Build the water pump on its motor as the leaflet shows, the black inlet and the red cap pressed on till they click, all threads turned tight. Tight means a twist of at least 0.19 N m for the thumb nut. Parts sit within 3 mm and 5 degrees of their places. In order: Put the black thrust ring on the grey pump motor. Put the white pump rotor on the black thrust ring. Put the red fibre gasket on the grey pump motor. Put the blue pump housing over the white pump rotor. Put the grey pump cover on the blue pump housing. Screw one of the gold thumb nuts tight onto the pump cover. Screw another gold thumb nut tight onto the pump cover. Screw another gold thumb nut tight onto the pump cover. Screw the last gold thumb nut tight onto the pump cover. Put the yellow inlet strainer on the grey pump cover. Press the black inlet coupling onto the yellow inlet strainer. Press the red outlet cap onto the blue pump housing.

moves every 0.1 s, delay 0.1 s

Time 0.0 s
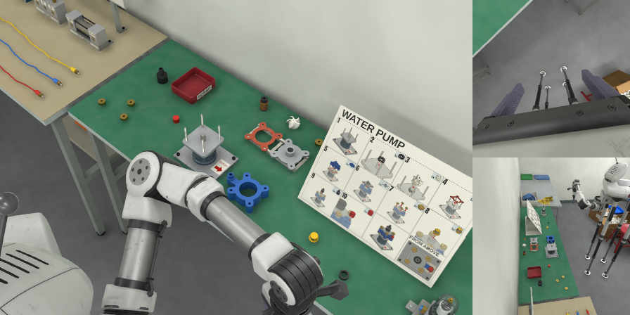C551 R524738340501600500547499412110e462702404

hold
R500497500
R500490500e500491500
R500482500e500482500
R500476500e500476500
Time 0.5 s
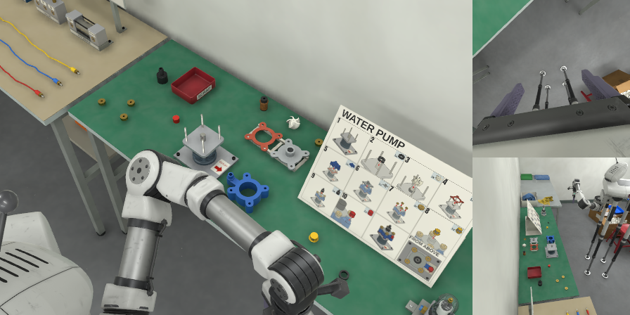C551 R524736341500600500547499412110e462701404

R500475500e500476500
R500478500e500477500
R500485500e500482501
hold
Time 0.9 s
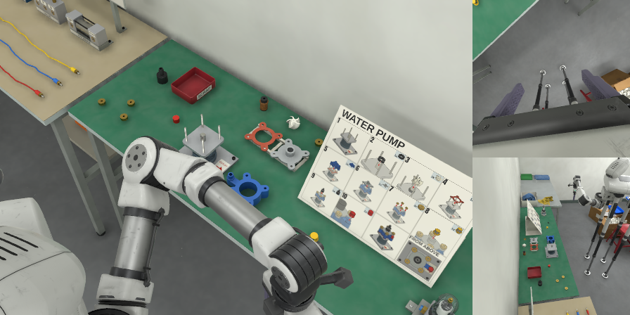C551 R524726340501600500547499412110e462690404

R500499500
hold
hold
hold
B501501502
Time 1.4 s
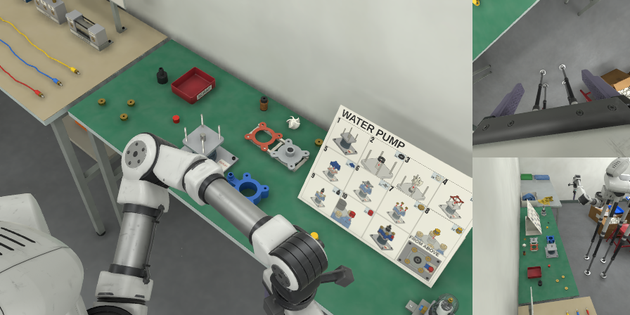C551 R524726340501600500547499412110e462689404

B507505510
B515512523
B525520537
B533527550
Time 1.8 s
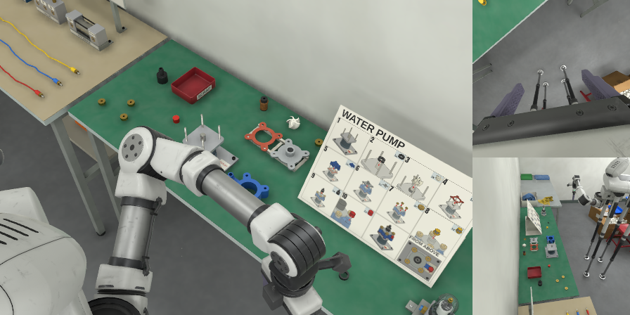C551 R524726349501600500551500414110e460689408

B541533561
B546538570
B549542576
B551544579
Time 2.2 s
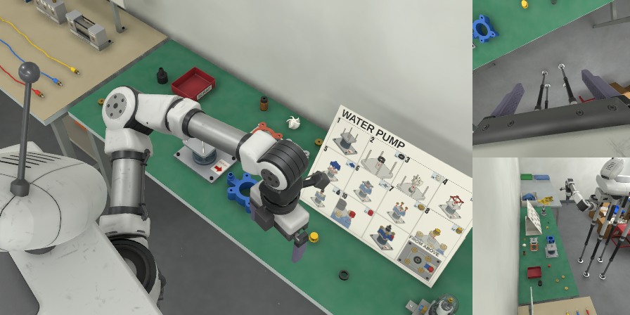C551 R518726397501600500567500426110e443689444

B551544579
B550542577
B546539572
B542535565
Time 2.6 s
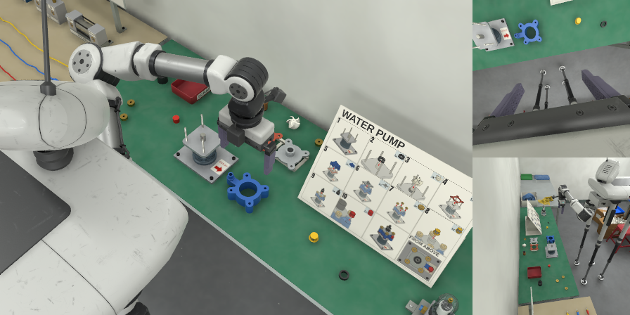C551 R502726445501600500581499442110e418689475

B535530555
B528523543
B519515529
B510507515
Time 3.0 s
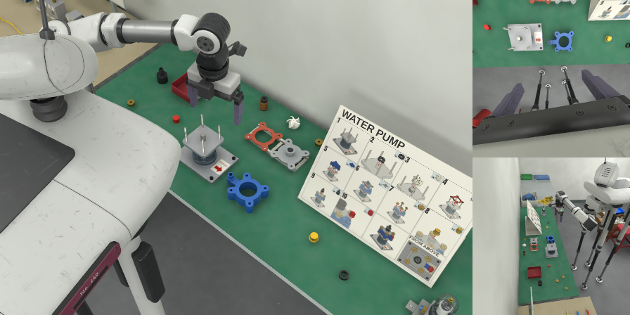C551 R486726472501600500588499452110e400690490

hold
hold
hold
hold
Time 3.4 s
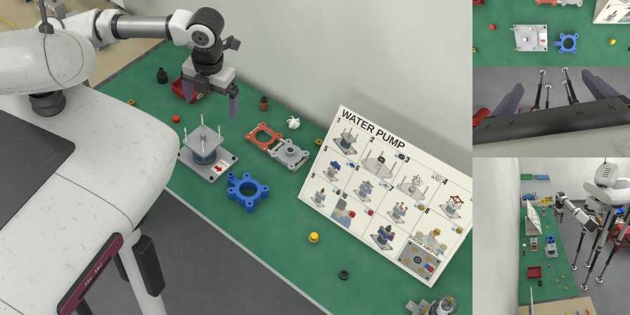C551 R486726472501600500588499453110e399689491

hold
hold
R507503494500500500460
R516508487500500501460
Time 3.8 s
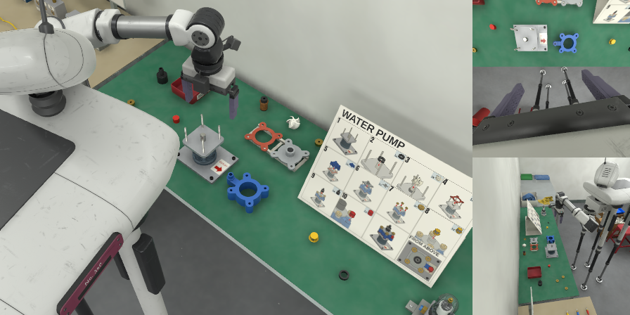C551 R486726472501600500588499453110e400689491

R528518477500500501460
R537525470500500500460
R542532465500500500460e557505518
R545534463500500499467e565512518
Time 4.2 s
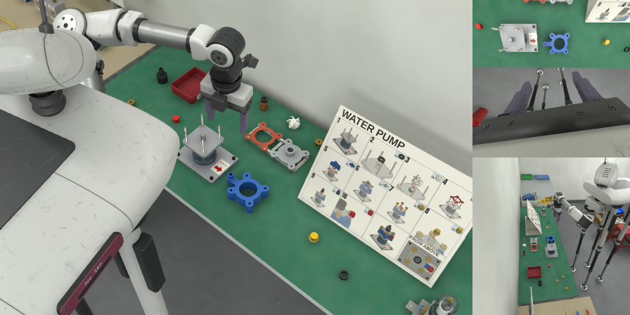C551 R497733463500600500588500453071e410686494

R547537461e572522517
R546537462e572517508
R546537462500501500500
R545537463500502500500
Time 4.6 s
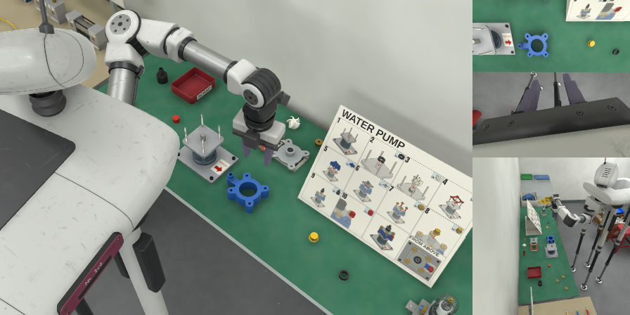C551 R515748448500600500588500453044e438693500

R546537463500503499500
R545538463500503499500
R545539464500503499500
R545540465500503499500
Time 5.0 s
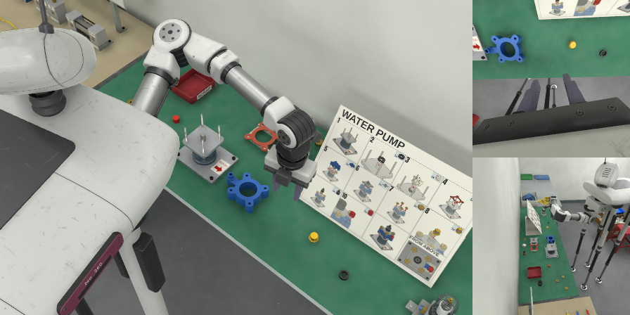C551 R533763433499600500587501450044e465696497

R546541466500504499500
R546541466500504499500
R546541466500503499500
R546540467500502499500
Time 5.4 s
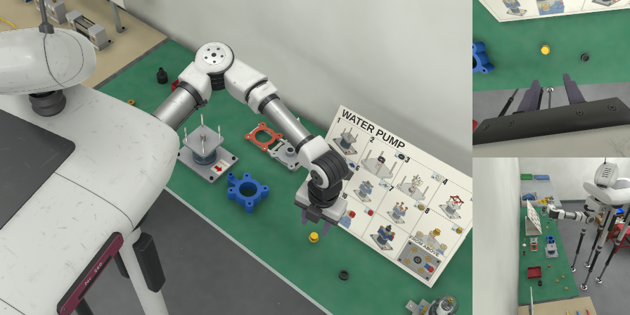C551 R551779419499600500584501446044e488705487

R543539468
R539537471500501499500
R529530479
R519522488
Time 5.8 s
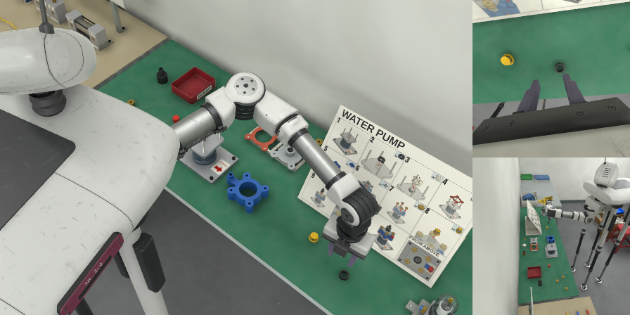C551 R567794407499600500583501444044e505715473

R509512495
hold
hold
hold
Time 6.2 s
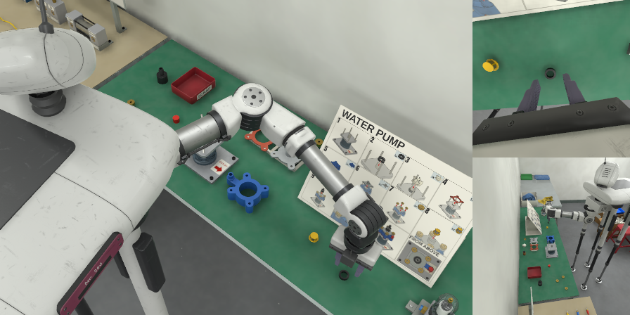C551 R570798404500600500583500444044e509720468

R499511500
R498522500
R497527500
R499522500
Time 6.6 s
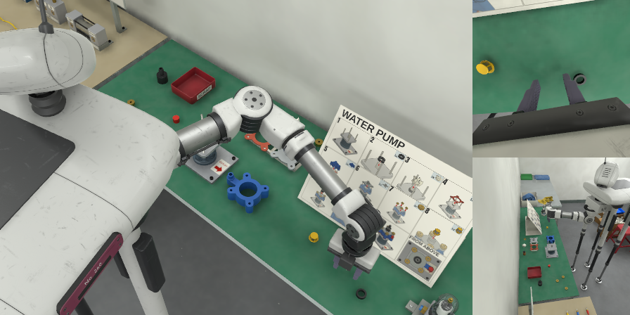C551 R570805404500600500583500444044e509723468

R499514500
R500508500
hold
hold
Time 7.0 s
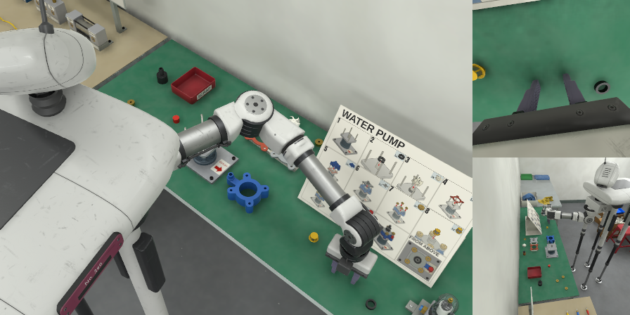C551 R570809404500600500583500444044e509725468

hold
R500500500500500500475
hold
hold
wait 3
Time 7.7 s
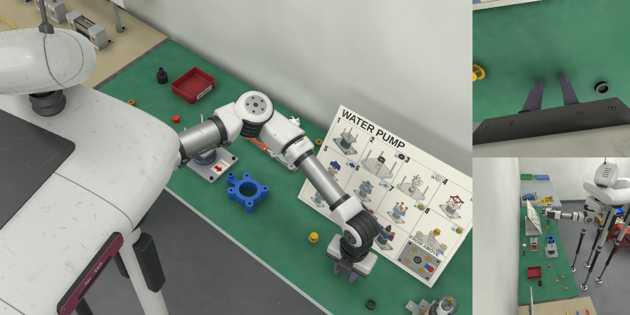C551 R570809404500600500583500444024e509725467

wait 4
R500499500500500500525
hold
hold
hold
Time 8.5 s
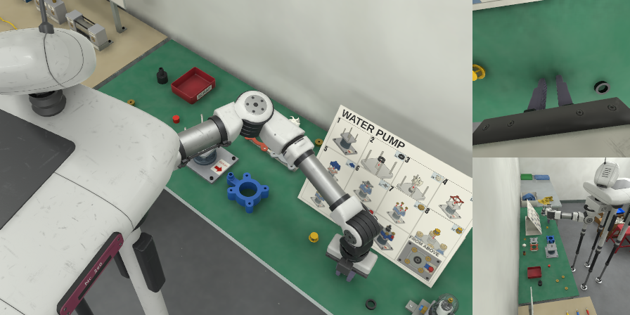C551 R570809404500600500583500444019e509725467

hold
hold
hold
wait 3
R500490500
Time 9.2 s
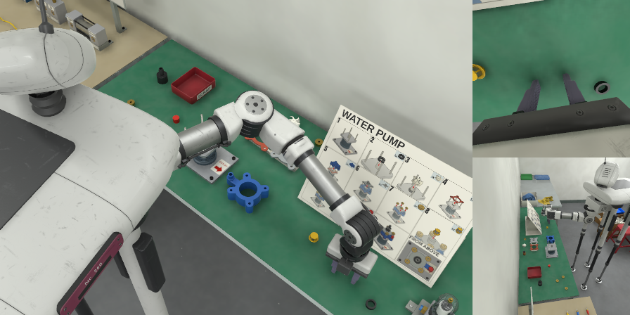C551 R570809404500600500583500444044e509725467

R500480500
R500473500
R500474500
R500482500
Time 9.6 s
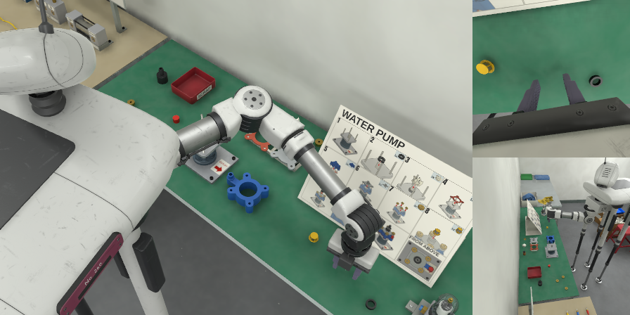C551 R570801404500600500583500444044e509722468

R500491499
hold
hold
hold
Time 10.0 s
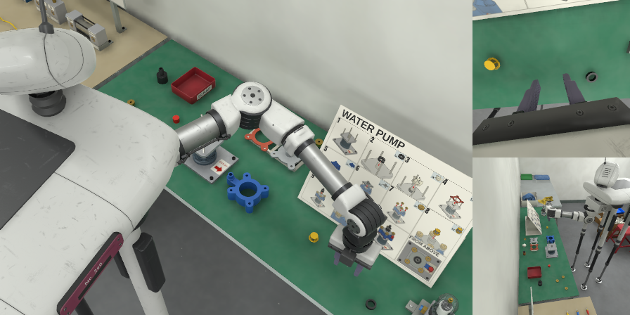C551 R570798404500600500583500444044e508719469

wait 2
R501495499
R503489496
R510489486
R519494475
R527500462
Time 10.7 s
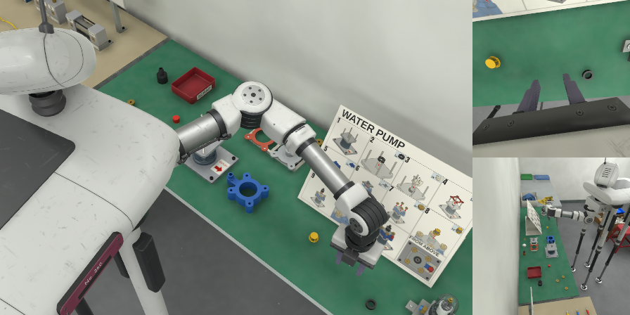C551 R572794401500600500583500444044e512718464

R531503457501500500500
R524508464
R516511478
R507509491
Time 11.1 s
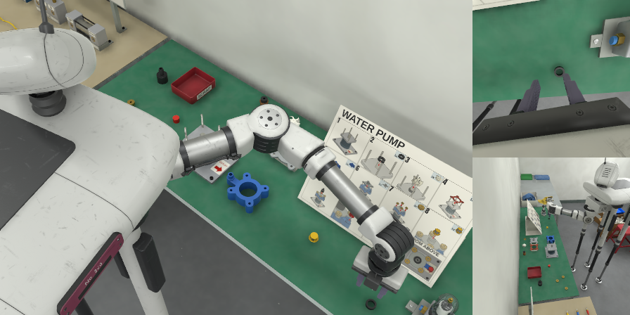C551 R582796386499600501583501444044e520722448

R503504497
hold
hold
hold
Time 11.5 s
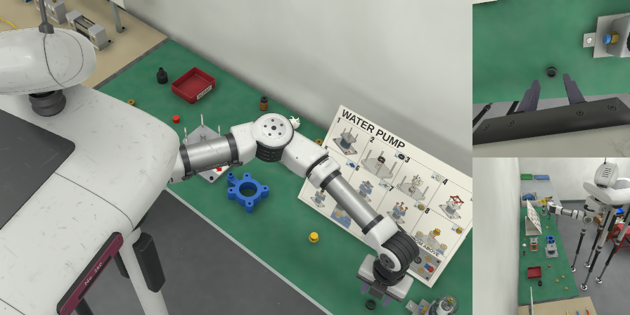C551 R584798385500600500583500444044e520722447

R500511500
R500521499
R499528499
R500525499
R500517500
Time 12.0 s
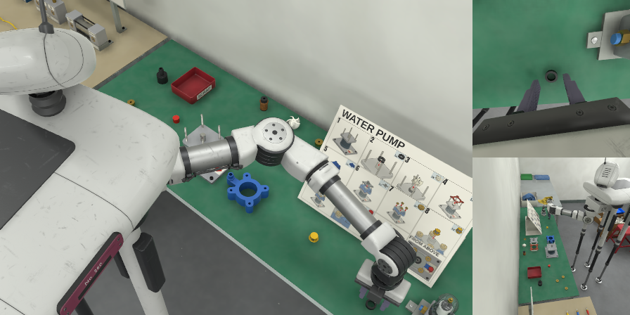C551 R584806384500600500583500444044e521727446

R500508500
R500502500
hold
R500500500500500500475
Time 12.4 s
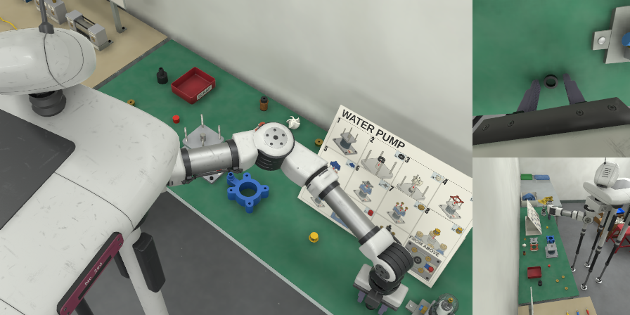C551 R584809384500600500583500444044e521728445

hold
hold
hold
hold
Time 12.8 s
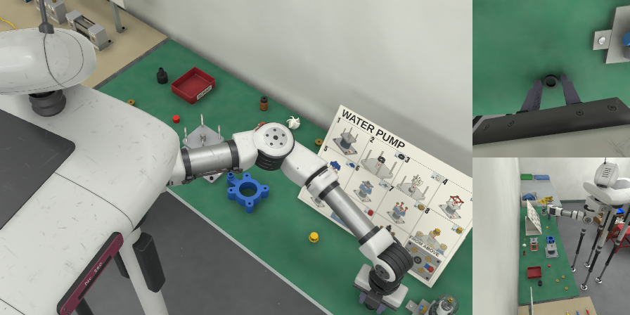C551 R584809384500600500583500444025e521728445

hold
hold
R500500500500500500494
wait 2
R499493500
R498487502
R491483511
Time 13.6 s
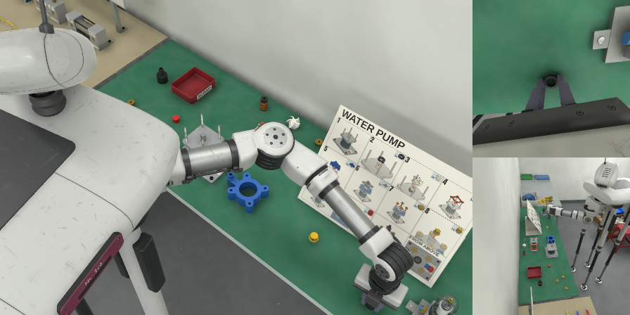C551 R583807384500600500583500444024e520727446

R483484521
R472482533
R464480542
R458479547
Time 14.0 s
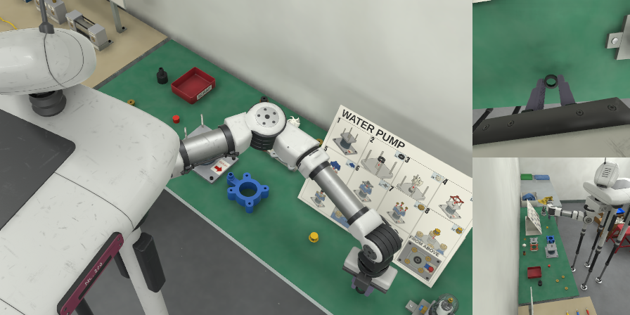C551 R573800396501600501583500444024e513721461

R457479549499500501500
R457479549
R457478550
R457478549
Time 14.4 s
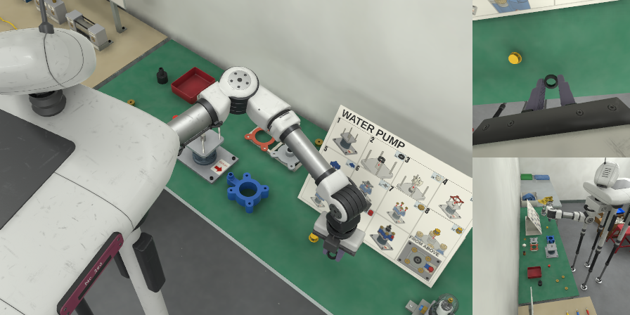C551 R556791416501600500583499444024e496713481

R456478549
R456478549
R456477549
R456478549
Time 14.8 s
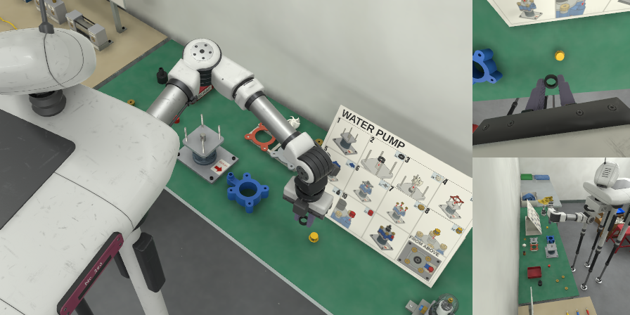C551 R539783435500600500583500444024e474705495

R455479549
R455481549
R454484549
R454486549
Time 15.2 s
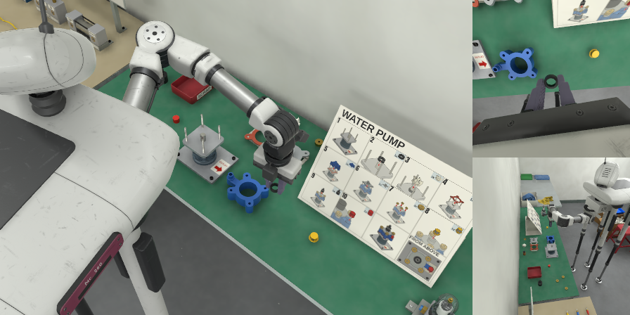C551 R523776452500600500583500444024e453701501

R453488549
R453490549
R453492549
R453493549499500500500
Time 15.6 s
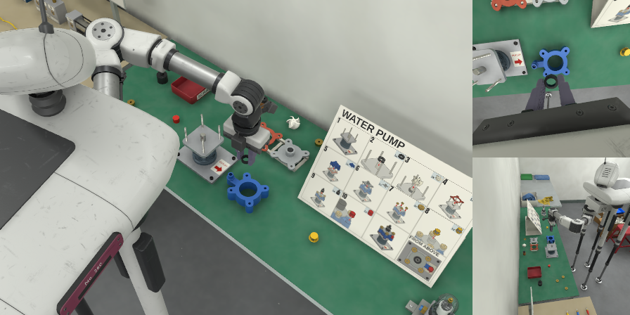C551 R502771474500600500583500444024e416700501

R453494549
R454496549
R457499547
R464502539
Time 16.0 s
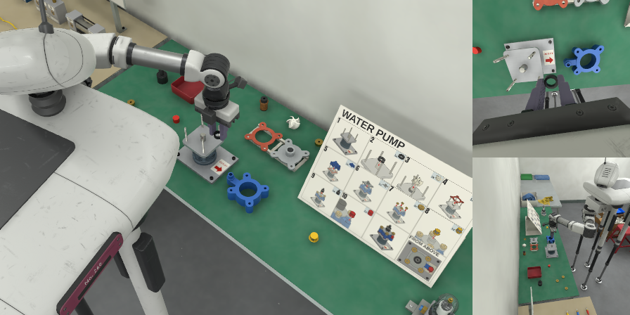C551 R484769494501600500583499444024e393702493

R473506528
R485512516
R494519507
R499523501
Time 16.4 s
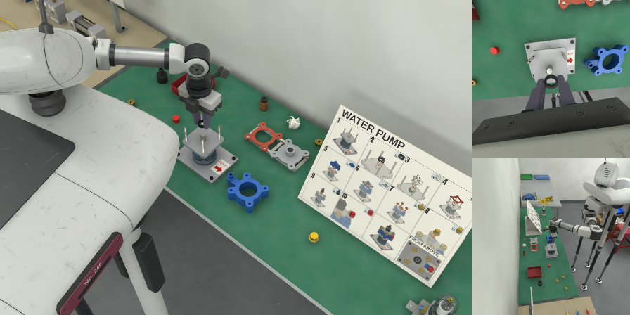C551 R476772501501600500583499444024e387704489

R500522499
R500514499
R500506500
hold
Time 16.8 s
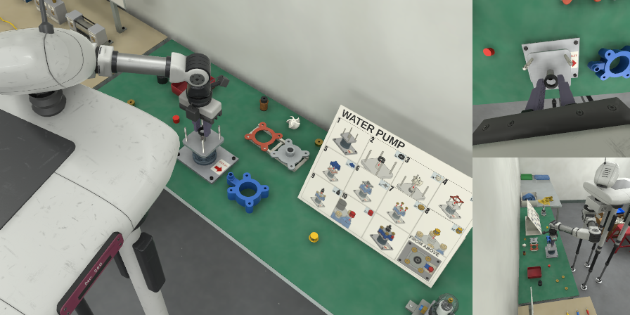C551 R476780501500600500583500444024e387708490

hold
R500503501
R500506502
R500509501
R500510501
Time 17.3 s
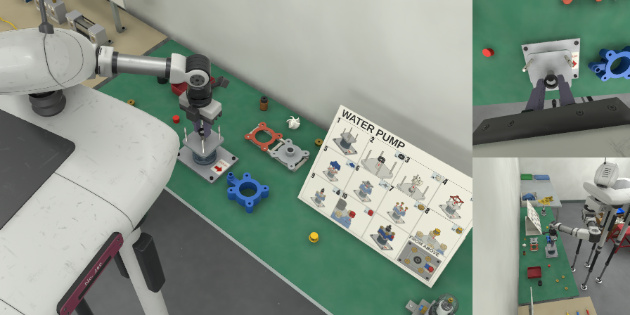C551 R476781502500600500583500444024e387709491

R500513500
R500516500
R500515500
R500510500
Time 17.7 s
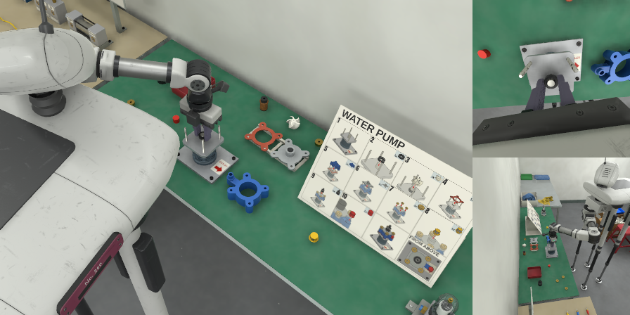C551 R476787502500600500583500444024e387712491

hold
hold
hold
R500500500500500501511
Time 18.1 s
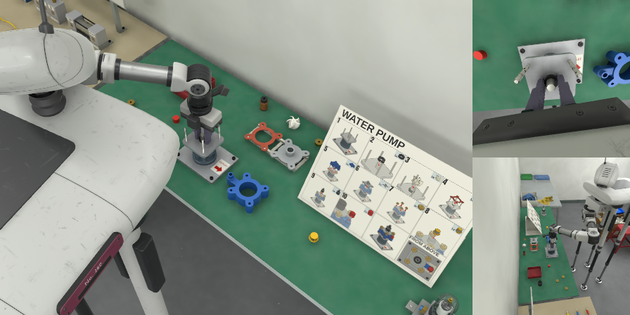C551 R476788502501600500583500444024e387712492

hold
R500500500500500500500
hold
R500500500
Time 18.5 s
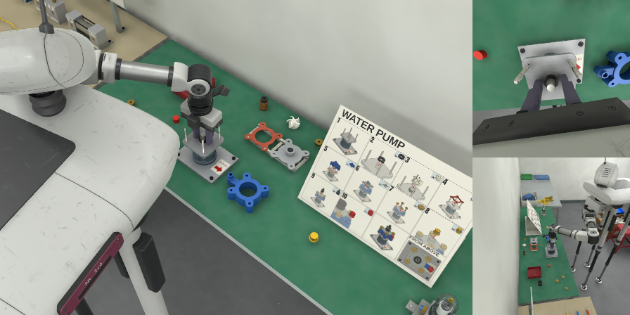C551 R476788502500600500583500444035e388712492

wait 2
R500489500
R500476500
R500464500
R501462500500500500527
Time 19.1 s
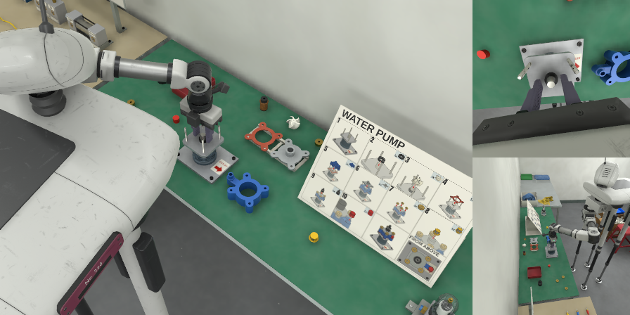C551 R476782502500600500583500444035e387708491

R503469502
R509480505
R522489511
R536493518
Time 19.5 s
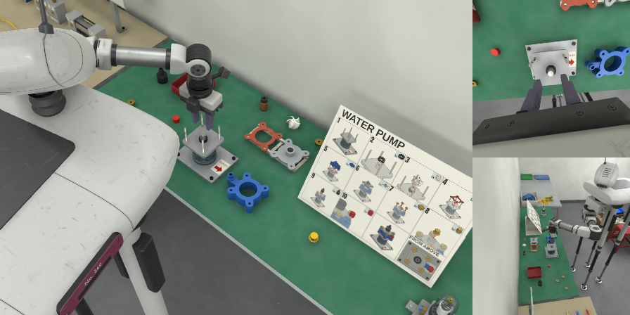C551 R478771503500600500583500444050e391704492

R550497524501501500500
R557502528502502499500
R560512528503503498500
R559521528504503497500
